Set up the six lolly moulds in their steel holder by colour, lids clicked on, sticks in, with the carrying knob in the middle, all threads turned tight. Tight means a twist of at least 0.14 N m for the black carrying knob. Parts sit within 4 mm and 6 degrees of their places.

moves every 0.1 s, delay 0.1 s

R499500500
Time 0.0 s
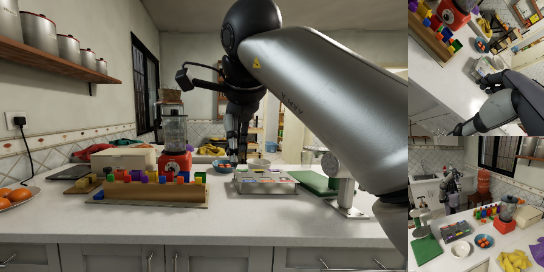C508 R515521328500600500514500599081t513490603i518589604m503590605r489590602e542531261 E508508

R499498500
R499495500e500496500
R499491499e501491500
R499486499e503485499
R500482499e501481500
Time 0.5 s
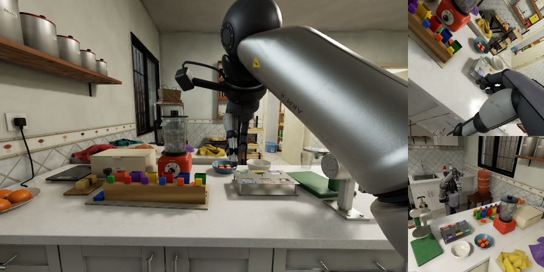C508 R515521327500600500514500599081t513490603i518589604m503590605r489590602e541531261 E508508

R499477500e498478500
R499473500e494477501
R499470500e489477502
R499471500e490477502
R500473500e495476501
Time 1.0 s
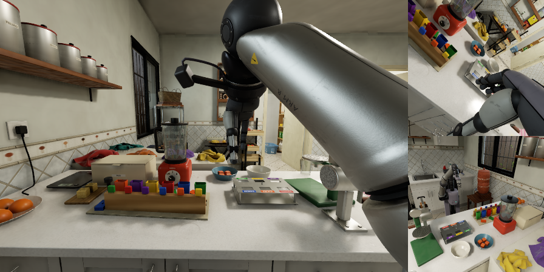C508 R515519327500600500514500599081t513490603i518589604m503590605r489590602e540532261 E508508

R499475500e500476500
R500475500e501475500
R499474500e500475500
R499474500e500475500
R499473499e498475500
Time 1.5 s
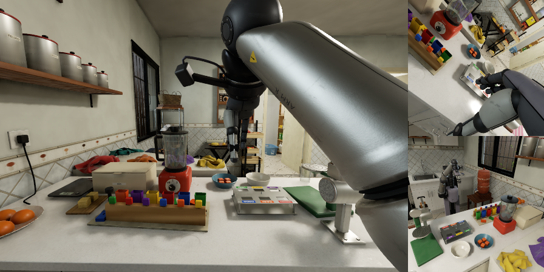C508 R515519328500600500514500599081t513490603i518589604m503590605r489590602e538532261 E508508

R499475499e500475500
R500476500e501475500
R500476500e503475500
R500474500e500475500
R499475500e501475500
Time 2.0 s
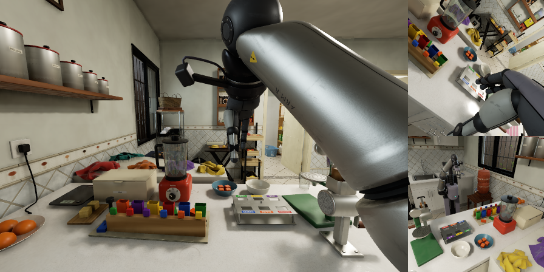C508 R516519328500600500514500599081t513490603i518589604m503590605r489590602e538532261 E508508

R498474500e498475500
R499475499e502474500
R499474499e500475500
R500475499e502475500
R499475500e500475500
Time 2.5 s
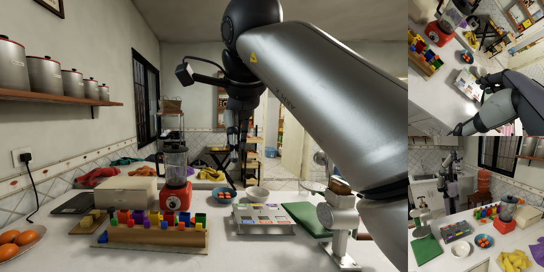C508 R515519327500600500514500599081t513490603i518589604m503590605r489590602e538532261 E508508

R499475500e501475500
R499475500e500475500
R499475500e501475500
R499475500e501475500
R499473499e499475500
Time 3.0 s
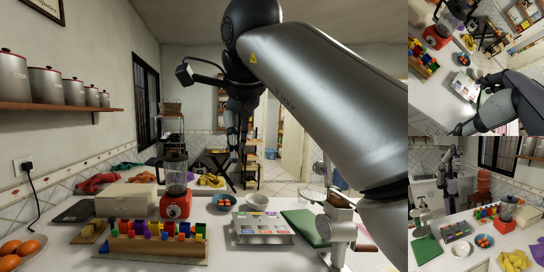C508 R515519328500600500514500599081t513490603i518589604m503590605r489590602e538532261 E508508

R499473499e498475500
R499474499e500475500
R499475500e501475499
R500477500e506474499
R500480500e512473498
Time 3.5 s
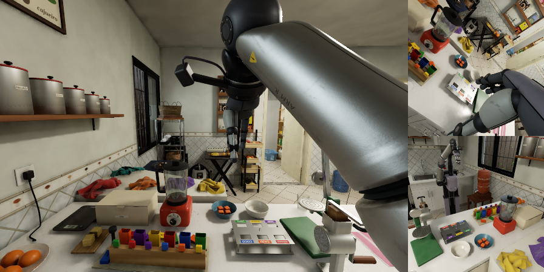C508 R515519328500600500514500599081t513490603i518589604m503590605r489590602e539531261 E508508

R499484499e512478498
R499489499e507485498
hold
hold
hold
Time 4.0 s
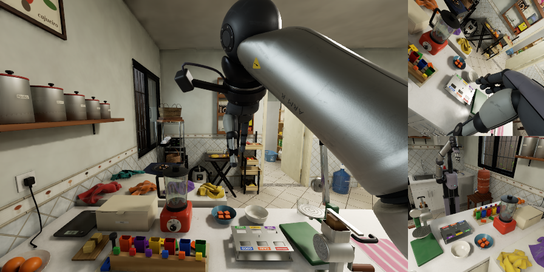C508 R515521328500600500514500599081t513490603i518589604m503590605r489590602e542531261 E508508

hold
R500499500
R501498502502502500500
R503496505505505500500
R507492509509508501500
R511488513513512502500
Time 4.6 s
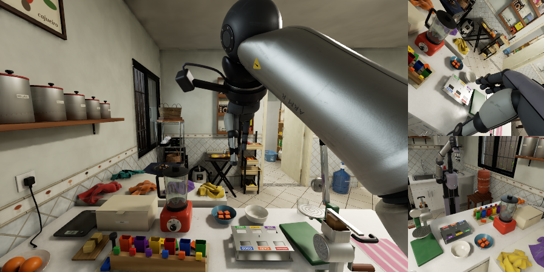C508 R517520329500600505519495598081t513490603i518589604m503590605r489590602e543530260 E508508

R516484518518515503500
R520480521523517503500
R523475523527517504500
R525469524532517505500e520498492
R526464524536516506500e522499491
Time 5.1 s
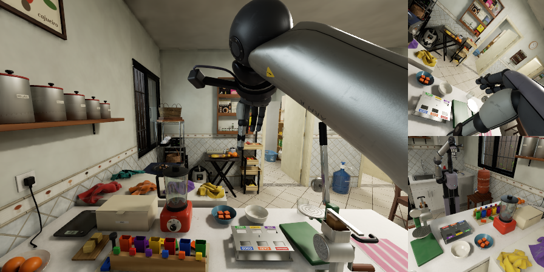C508 R525512339499593536541468585081t513490603i518589604m503590605r489590602e547529257 E508508

R525460523539513506500e523499490
R522457520542508505500e524499488
R515455516544502504500e524500489
R506457512543495502500
R495462509541488499500
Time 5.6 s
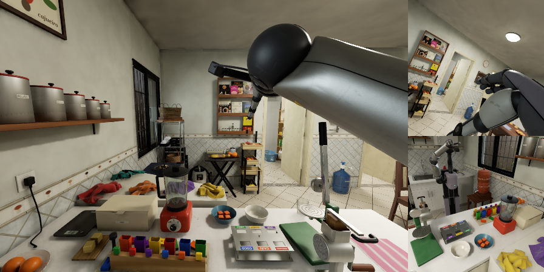C508 R535492350501554584556430545081t513490603i518589604m503590605r489590602e557529253 E508508

R484472506536481496500e521504493
R472485503529475493500e520505495
R463501500521470491500e519506496
R457518498512467488500e518507497
R455537497503466486500e518507497
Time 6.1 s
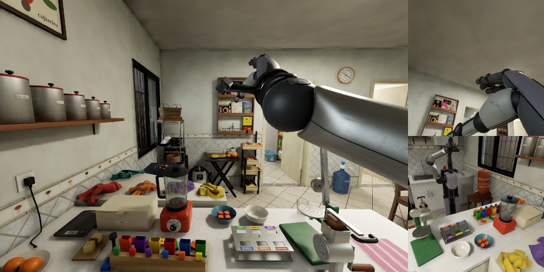C508 R522484352466511593535409523081t513490603i518589604m503590605r489590602e568531250 E508508

R457555496493466484500e518508498
R462572494484468482500e517508498
R471586492476472481500e517509497
R482597491470478481500e516508497
R494604489465485480500e516508497
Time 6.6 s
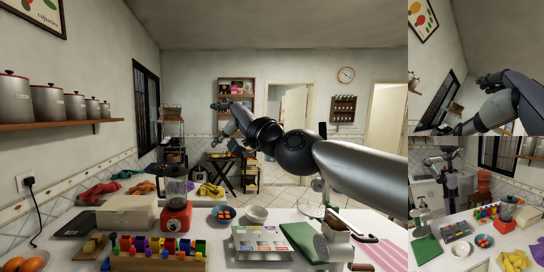C508 R507513349436539566498413549081t513490603i518589604m503590605r489590602e574534249 E508508

R507605487462492480500e515508497
R520602485462500479500e514509497
R530596484463507479500e513509497
R537588483466512479500e512508497
R543579484470516480500e511508497
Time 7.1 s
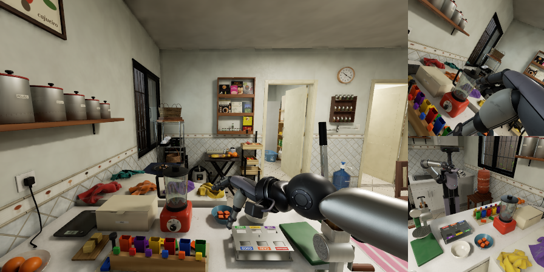C508 R514561341452584526475458587081t513490603i518589604m503590605r489590602e581538247 E508508

R546568484475519481500e510507497
R546557485480521482500e510507497
R545547486485521483500e509506498
R541538488489520485500e507505498
R537530490492518486500e506505498
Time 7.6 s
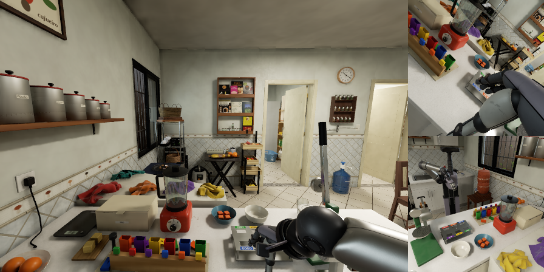C508 R536590334482598504498495600081t513490603i518589604m503590605r489590602e586542246 E508508

R531522491495516488500e505504499
R525516493497514490500e504503499
R519511495498511492500e503502499
R514507496499508495500e502502499
R507504498500504497500e501501499
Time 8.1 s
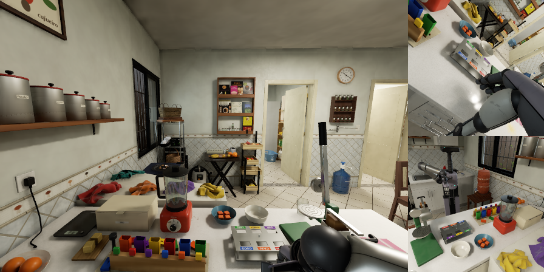C508 R550599330498600500520500598081t513490603i518589604m503590605r489590602e588544245 E508508

R502501499e501500499
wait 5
R498499499
hold
hold
R498499500
hold
